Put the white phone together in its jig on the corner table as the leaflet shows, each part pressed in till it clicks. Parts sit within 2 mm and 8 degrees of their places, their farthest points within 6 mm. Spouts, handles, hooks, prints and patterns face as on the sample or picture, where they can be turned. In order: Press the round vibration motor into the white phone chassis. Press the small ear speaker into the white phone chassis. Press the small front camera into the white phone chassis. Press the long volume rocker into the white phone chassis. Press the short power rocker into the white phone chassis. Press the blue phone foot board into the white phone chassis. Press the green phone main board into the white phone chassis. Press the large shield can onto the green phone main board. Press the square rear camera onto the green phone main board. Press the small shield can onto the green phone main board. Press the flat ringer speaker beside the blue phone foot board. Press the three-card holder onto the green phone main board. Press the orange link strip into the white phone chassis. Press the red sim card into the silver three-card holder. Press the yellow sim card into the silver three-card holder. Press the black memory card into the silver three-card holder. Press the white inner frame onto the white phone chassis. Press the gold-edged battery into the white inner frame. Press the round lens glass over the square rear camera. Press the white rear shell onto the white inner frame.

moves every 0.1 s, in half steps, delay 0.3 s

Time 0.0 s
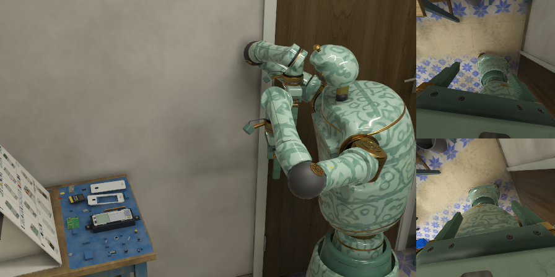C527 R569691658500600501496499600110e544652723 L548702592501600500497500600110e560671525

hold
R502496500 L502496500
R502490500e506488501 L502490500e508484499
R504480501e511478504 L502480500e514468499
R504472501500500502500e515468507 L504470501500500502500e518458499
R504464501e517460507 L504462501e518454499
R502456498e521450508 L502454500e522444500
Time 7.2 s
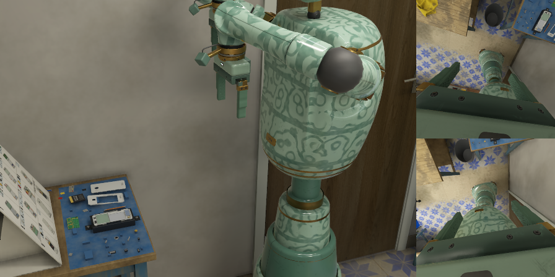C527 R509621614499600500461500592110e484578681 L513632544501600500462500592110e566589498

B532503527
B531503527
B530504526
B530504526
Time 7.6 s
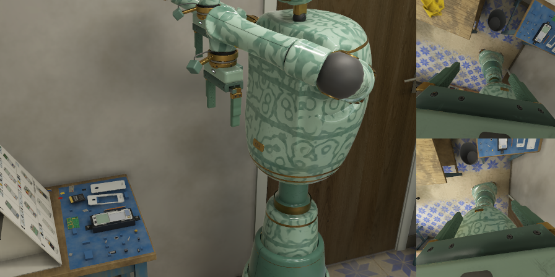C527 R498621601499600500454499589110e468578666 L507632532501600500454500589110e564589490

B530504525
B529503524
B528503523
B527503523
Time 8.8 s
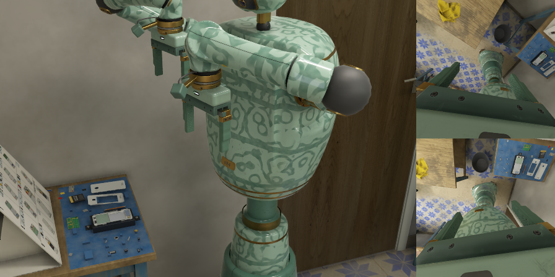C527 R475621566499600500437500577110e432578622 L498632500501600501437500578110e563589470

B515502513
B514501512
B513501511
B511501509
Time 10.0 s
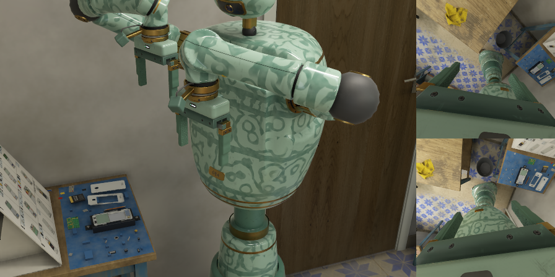C527 R467621549499600500430499572110e419578600 L497632486501600501431500572110e563589461

hold
hold
hold
hold
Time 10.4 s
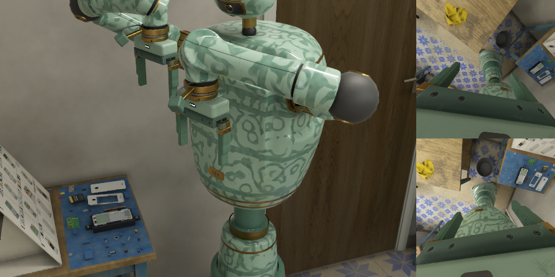C527 R468621550499600500430499572110e419578600 L497632486501600501431500572110e563589461

hold
R502500500
R504502499498502498500
R511504498499504494500
R515504497500506490500
R521506496498508487500
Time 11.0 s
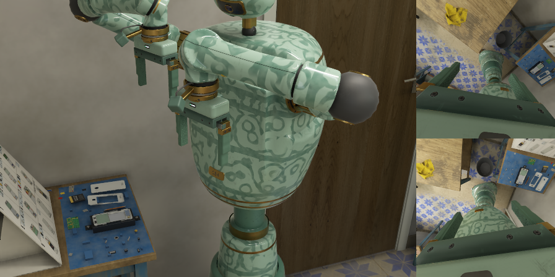C527 R467621550499600500430500572110e419578600 L496632486501600501431500572110e563589461

R527508495497510483500e491520494
R534508494498514479500e489524494
R538508493498516475500e487530492
R544508492501518470500e486536489
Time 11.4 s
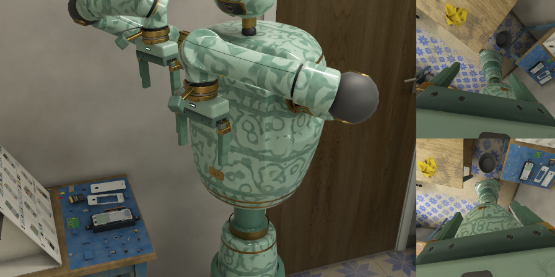C527 R470622549506600499433505574110e417581599 L496632486501600501431500572110e563589461

R552504493502522466500
R556498496505526460500
R560492496508528457500
R562486497513532451500
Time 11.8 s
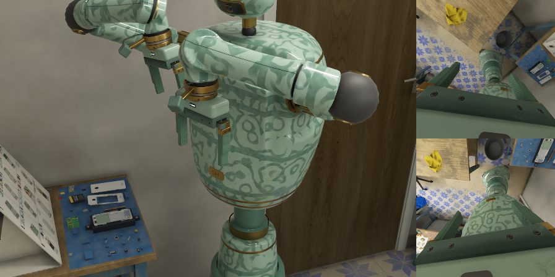C527 R478624547523597496444516581110e415587597 L496632486501600501431500572110e563589461

R563478497518534446500e487562492
R563466499523536441500e489564496
R559454498529536438500
R553444499536536433500
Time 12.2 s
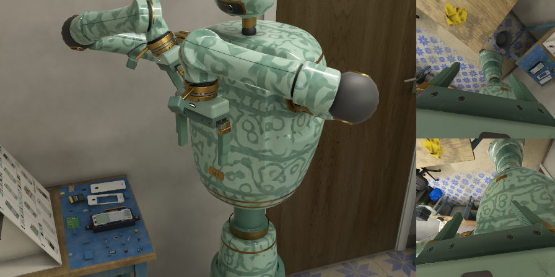C527 R491623546550587494469525592110e412598594 L496632486501600501431500572110e563589461

R543434499545536429500
R531424497554534426500
R517414495561530421500e501590506
R499408492566526416500e506596509
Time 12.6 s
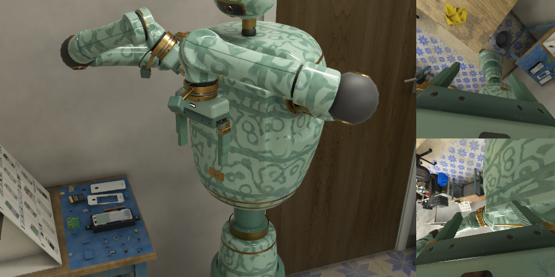C527 R503614545580559491503511599110e410611593 L496632486501600501431500572110e563590461

R478406488572522413500e512598514
R454406486577514410500e515594521
R432412480580506406500e520594526
R411422476580500403500e525592531
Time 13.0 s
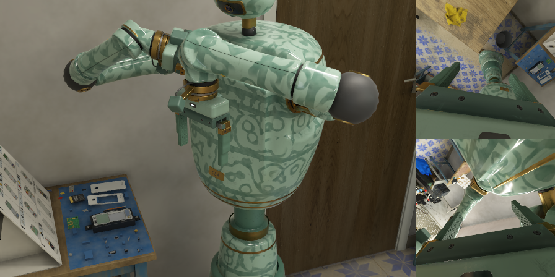C527 R507597544598513485519463591110e410629594 L496632486501600501431500572110e563589461

R391436473579494396500e531592534
R371454471578486392500e535592541
R344480466576480381500e542592548
R318516462572482371500
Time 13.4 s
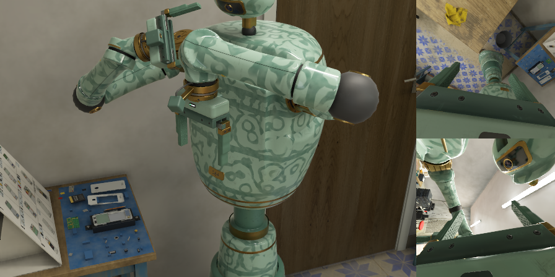C527 R495579540588462470482418554110e414647600 L496632486501600501431500572110e563589461

R302564459568488368500
R306614461565496373500
R325662469564502377500
R353702484566504382500e574558588
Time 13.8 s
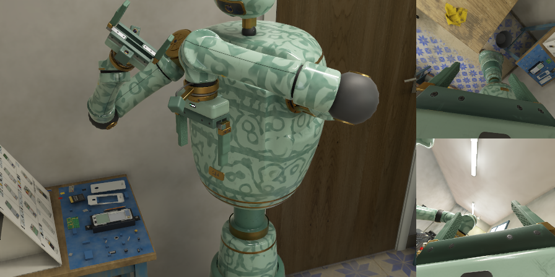C527 R463574533543428445416446505110e422665610 L496632486501600501431500572110e563589461

R384730504569508388500e573544592
R408746528572512401500e560524594
R424748551576514416500e540502593
R436738574579514431500e521484587
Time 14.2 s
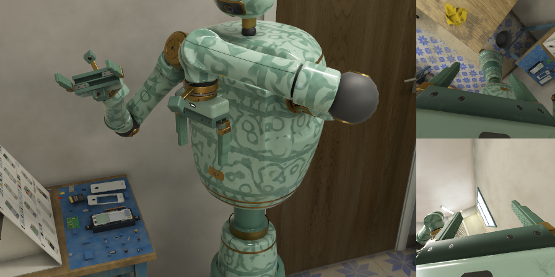C527 R427605526484451414405533499110e435679628 L496632486501600501431500572110e563589461

R452716597580514441500e508470581
R471690619578510449500e501462573
R487662632573506454500e496458568
R500634638569502457500e493454562
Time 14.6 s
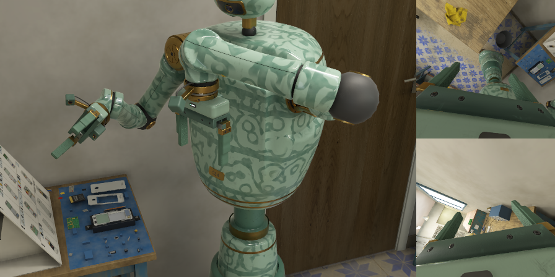C527 R410655536464517408443573537110e445681648 L497632486501600501431500572110e563589461

R512606640566500461500e491452553
R518580637561498464500e488450547
R521558632555496465500e486450542
R523540622548492468500e485450536
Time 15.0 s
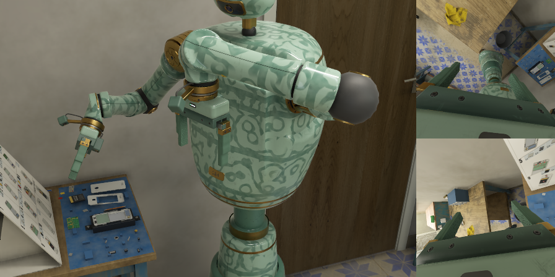C527 R406690562475571434469559575110e446673663 L496632486501600501431500572110e563590461

R523524612544490471500e485452530
R523510602539490474500e485454526
R520500591534490478500e486458522
R516494580530488479500e485460518
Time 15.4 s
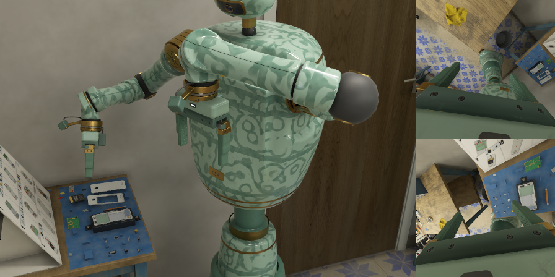C527 R410703589497594466478532592110e444663672 L496632486501600501431500572110e563589461

R512490569526488482500e485464514
R510486559521490483500e486468510
R508486548517490487500e488472508
R506486538514492488500e489476506
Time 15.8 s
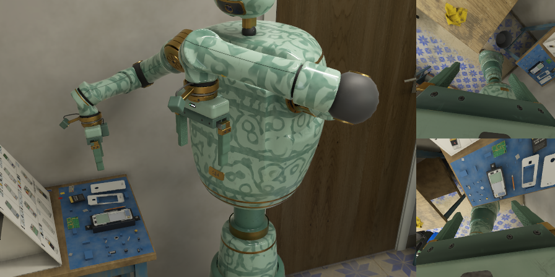C527 R415704609515598491476513596110e442655677 L496632486501600501431500572110e563589461

R505488529512494492500e491482503
R504492521509494494500e493486503
R501494514
R501496508502498498500
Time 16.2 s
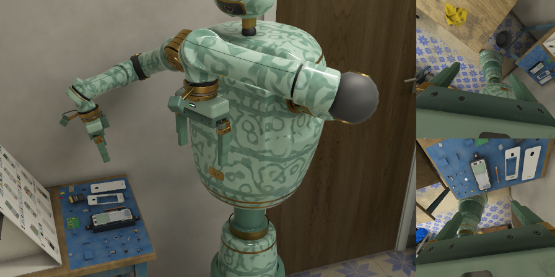C527 R416701619525597504470503595110e441649679 L496632486501600501431500572110e563589461

hold
hold
hold
R500504500e489482502 L500506500
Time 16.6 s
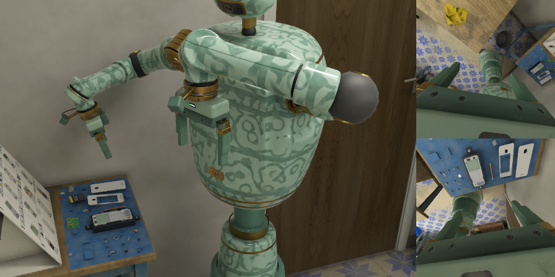C527 R417700622527596509468500595110e440647680 L496632486501600501431500572110e563589461

R500516500e479466506 L500518500e500514500
R500532500e477472506 L500532500e500528498
R500544500e482494501 L500544500e499540496
R498552500e486510498 L500554500e499546494
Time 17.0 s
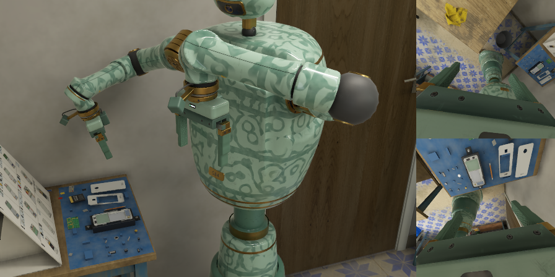C527 R417701623527596510467500595110e439646680 L496633486501600501431500572110e563590461

R498548500500500500500e491522496 L500550500e499544494
R500542500e494530497 L500542500e497542495
R500540500e498536500 L500538500e497542495
R502544502e500540500 L502544500e497544493
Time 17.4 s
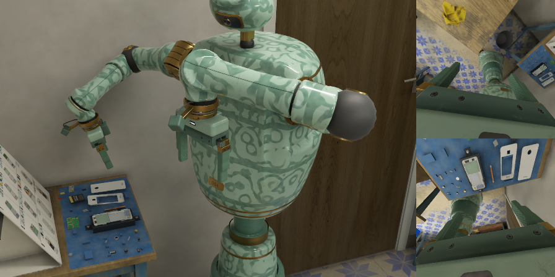C527 R417711622528596510467500595110e435643680 L496643486501600501431500572110e563597460

R500538500e500538500 L500540500e499540494
R500538500e500538500 L500538500e497540493
R500538500e500538500 L502536500e497540493
R502538502e500538500 L502536500e497540493
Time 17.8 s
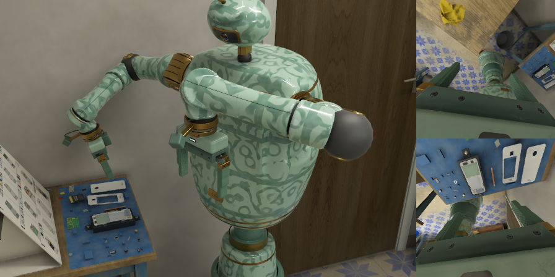C527 R417720622528596510467500594110e434651680 L496652486501600501431500572110e562607459

R502538502e502540500 L502538500e497542493
R502534500e502542500 L502536500e497540493
R500524500e502534500 L502524500e497532495
hold
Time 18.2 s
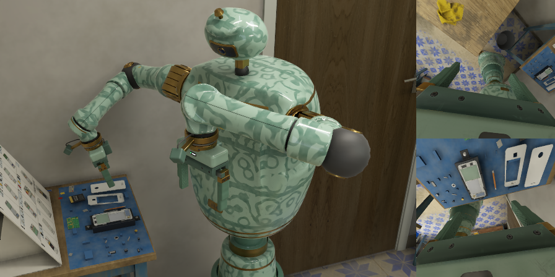C527 R417728622528596510467500595110e434658680 L496660486501600501431500572110e562615458

L502500502
hold
hold
hold
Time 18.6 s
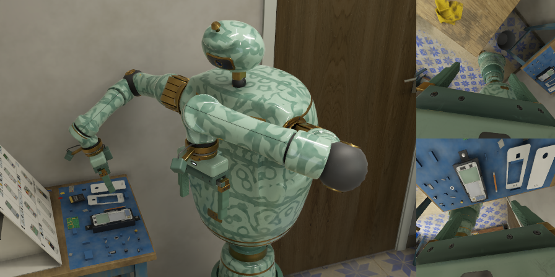C527 R416732622528596509467500595110e435665680 L496664486501600501431500572110e562622457

hold
Re508520501
R502500500e514538500
Re518548499
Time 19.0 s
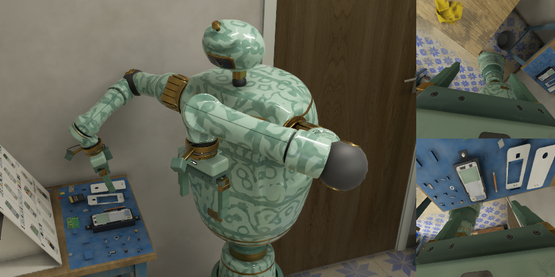C527 R417732622528596510467500594110e435665680 L496664486501600501431500572110e561621457

Re519550495
R502500500e520552491
Re520550491
hold
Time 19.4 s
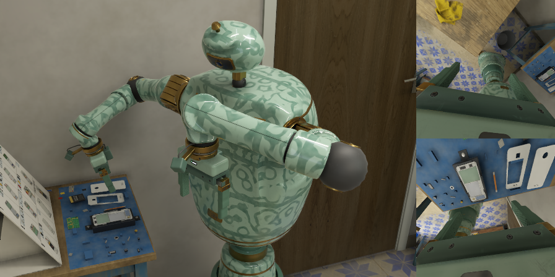C527 R417732622528596510467500594110e437671680 L496664486501600501431500572110e561622457

hold
hold
R505504497500500500460
R517518485499500504460e511522496
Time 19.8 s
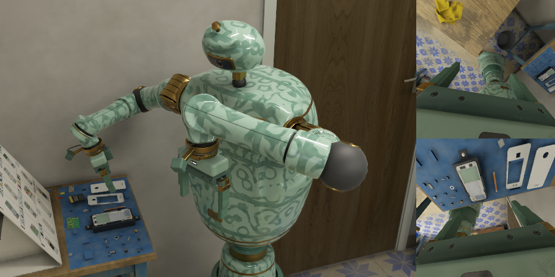C527 R417732623527596510467500594110e441680679 L496664486501600501431500572110e561622457

R532534469496500509460e522542490
R549552454495500515460e539564487
R560564446493498519460e555578477
R563568440492498521480e570588470
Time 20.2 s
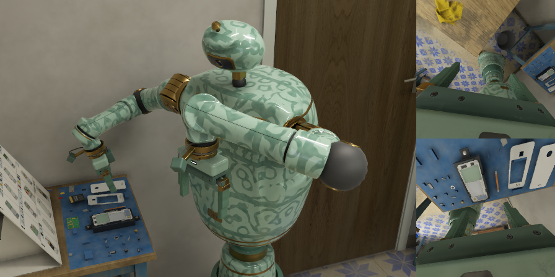C527 R419735620526596509467500594068e442682678 L496664486501600501431500572110e561621457

R563568440492498523500e584588464
R554562447492498521500e588576463
R544554459493498515500e581558468
R529542475496500509500
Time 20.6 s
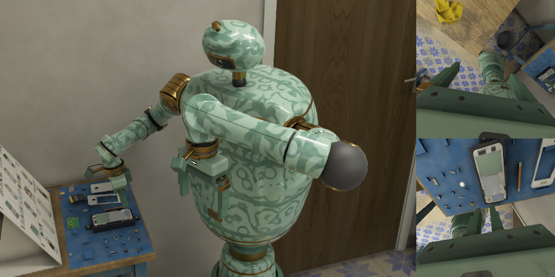C527 R431748609512599505466500594019e452697674 L496664486501600501431500572110e561621457

R517530487497500506500
R505516495
R502506500500500502500
hold
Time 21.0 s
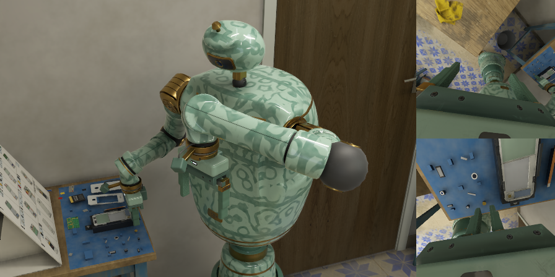C527 R439759601502600501466500594019e467710667 L497664486501600501431500572110e561622457

hold
hold
hold
hold
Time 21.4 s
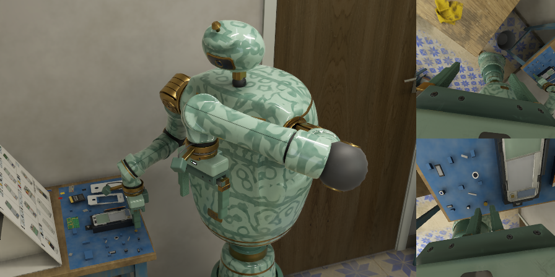C527 R439760601501600500465500594019e470710666 L496664486501600501431500572110e561622457

R496512499
R494526499
R496528499
R498522500
R500514500
R500508500
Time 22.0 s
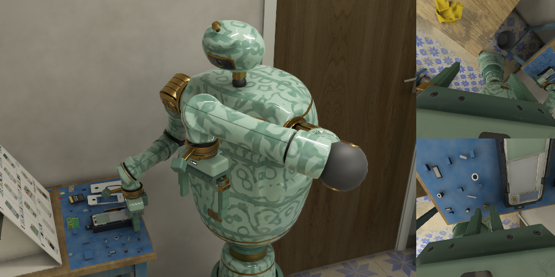C527 R438764600501600500465500594019e470711666 L496664486501600501431500572110e561622457

hold
hold
hold
R502500500498500502489
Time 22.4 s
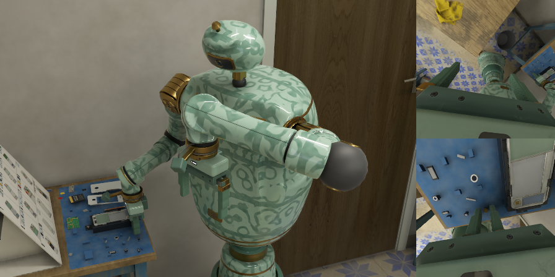C527 R438767600501600500465500594019e471712665 L496664486501600501431500572110e561622457

hold
R500498500500500500500
hold
R498490502
R497472508e499494506
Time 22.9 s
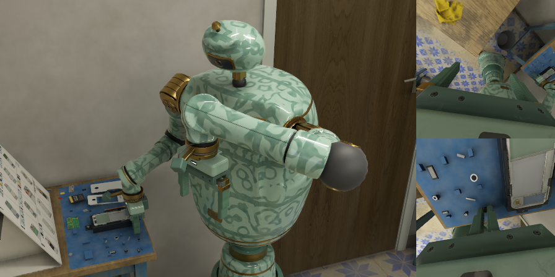C527 R438767600500600499465501594009e472711665 L497664486501600501431500572110e561622457

R488460522
R476460542
R470470554
R471482552
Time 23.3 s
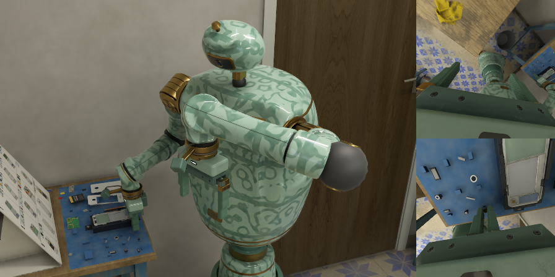C527 R438763601501600500465501594009e471711666 L496664486501600501431500572110e561621457

R477494539
R486504524
R494508513
hold
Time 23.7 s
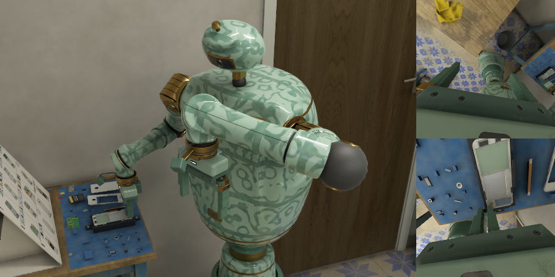C527 R432757611501600500465501594009e469704673 L496664486501600501431500572110e561621457

hold
hold
hold
hold
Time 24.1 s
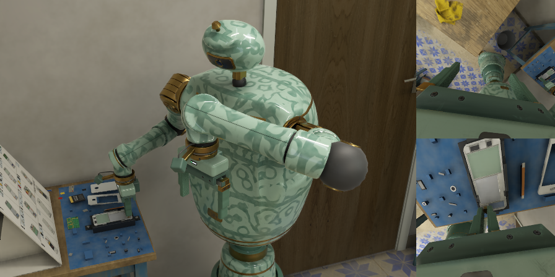C527 R430759614501600500465501594009e470702675 L496664486501600501431500572110e561621457

hold
R502506500e509508495
R504512501
R502512498
R502510500
R500506500
R500502500500500500505
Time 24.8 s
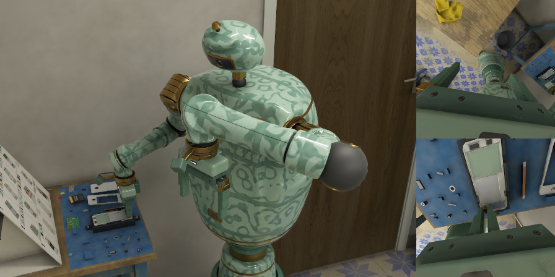C527 R431760614501600500465501594009e472703674 L496664486501600501431500572110e561622457

hold
R500498500
R500490500
R500482500
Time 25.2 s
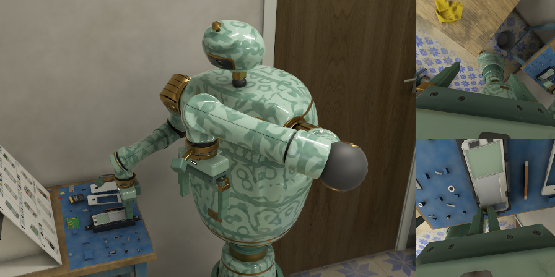C527 R431761614501600500465500594014e472704674 L496664486501600501431500572110e561622457

R498486500
hold
R498500500
hold
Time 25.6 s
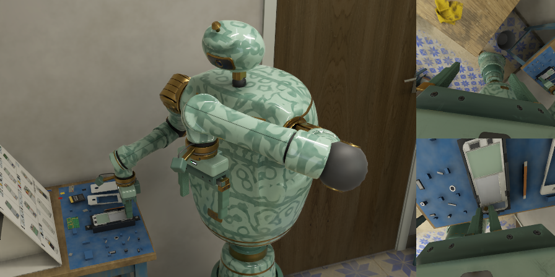C527 R431759613501600500465501594014e471703674 L496664486501600501431500572110e561622457

R500500500500500500486
hold
hold
hold
